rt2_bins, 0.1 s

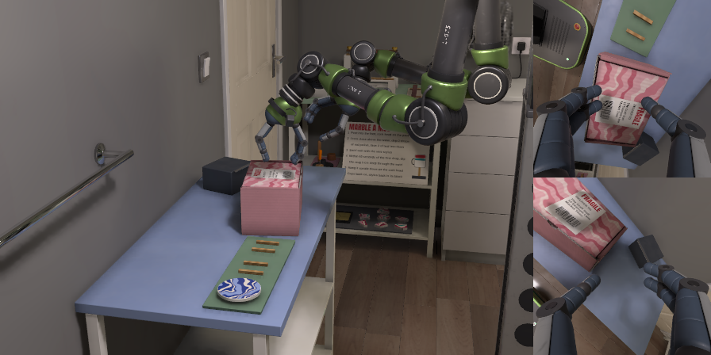R 470 -163 217, 71 22 -67, 66 -54 52, 60, tips 0 -39 145, 12 38 147, -12 38 147. L 505 74 198, 8 2 -100, 92 39 8, 54, tips 0 36 145, 12 -36 147, -12 -35 146. Base. Camera 29 1607 702, 30 -90 -33, -95 -31 -2

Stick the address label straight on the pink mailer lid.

0 128 128 128 128 128 128 134 128 128 128 128 128 128 128 128 128 122 142 134 128 128 128 146 128 128 128 128 128 128 128 128 128 128 128 128
